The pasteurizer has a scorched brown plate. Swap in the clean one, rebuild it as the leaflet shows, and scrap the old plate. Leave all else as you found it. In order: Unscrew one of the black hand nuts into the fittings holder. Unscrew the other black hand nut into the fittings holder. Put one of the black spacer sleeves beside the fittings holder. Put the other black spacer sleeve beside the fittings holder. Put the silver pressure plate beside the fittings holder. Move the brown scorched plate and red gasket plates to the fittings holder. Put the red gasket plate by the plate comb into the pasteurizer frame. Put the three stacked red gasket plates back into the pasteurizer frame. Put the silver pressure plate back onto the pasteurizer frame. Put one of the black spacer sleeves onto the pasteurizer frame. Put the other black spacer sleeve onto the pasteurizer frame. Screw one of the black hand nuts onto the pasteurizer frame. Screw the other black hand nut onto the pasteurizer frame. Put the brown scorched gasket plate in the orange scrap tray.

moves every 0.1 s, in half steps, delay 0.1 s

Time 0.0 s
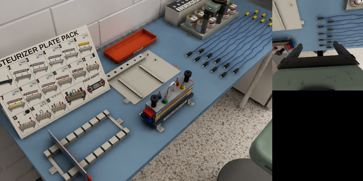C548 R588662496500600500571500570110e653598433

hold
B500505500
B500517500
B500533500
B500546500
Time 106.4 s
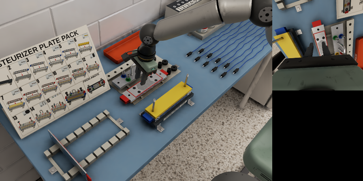C548 R509690434487599502448492585030e594591413

R444496389501544526500
R444498391501542526500
R444500389499542526500e482502395
R446498391499544526500
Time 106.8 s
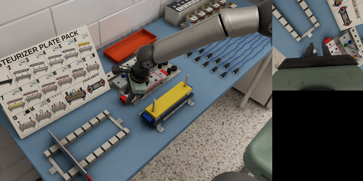C548 R496689410470595510482484597030e591588395

R446496391499544526500
R446498391499544526500
R446498391499544526500
R446496389499544526500
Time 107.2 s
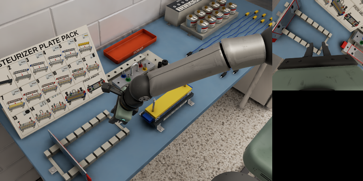C548 R483688386457588522518484597030e587593369

R448496391501544526500
R448496393501544526500
R450498393499542526500
R457504406499538524500
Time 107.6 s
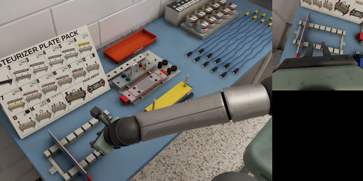C548 R471687362451578538552491585030e584609343

R466512424501532520500
R477524451501518512500
R489530481500506506500
R496518498
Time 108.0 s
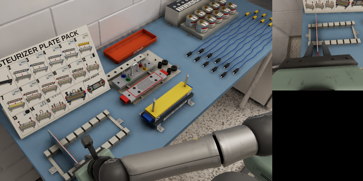C548 R463690344451571550571499571030e579630334

hold
hold
hold
hold
R496514504
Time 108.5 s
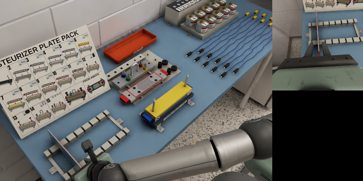C548 R463693344450571550571500570030e578632333

R495530510
R491542515498502500500
R491544513
R491538511500500500500
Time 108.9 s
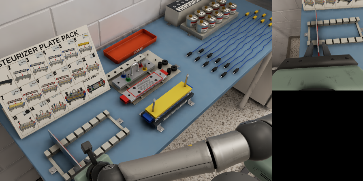C548 R461698346451571550572500570030e577636334

R492528508
R494522506
R494518504
R496510502
